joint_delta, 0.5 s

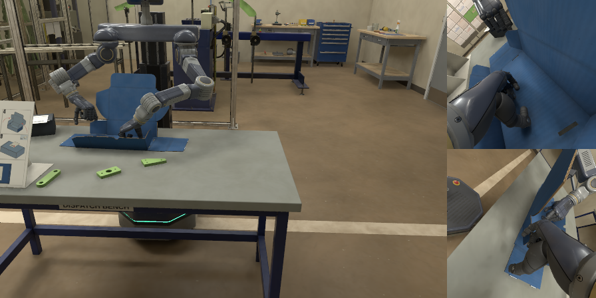R joints 73 59 -80 104 86 -85 -63, 404 -237 54, 12 -9 -99, 6 99 -9, 51, tips 15 2 125, 16 91 125, 6 44 75, -10 40 66, -21 39 60. L joints 19 67 -81 58 102 -72 -68, 508 7 -2, -6 0 -100, 18 98 -1, 26, tips 16 -19 106, 16 -75 107, 6 -44 74, -10 -40 66, -21 -39 60. Torso joints 497. Base. Camera 1939 433 601, -92 -1 -40, -2 100 2

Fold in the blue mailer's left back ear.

R326559554403538489596501t500500500i499501500m500500500r500500500l500500501 L491488497478501502479505t496502503i498493503m500500501r500500500l501500500 T498 B500500500
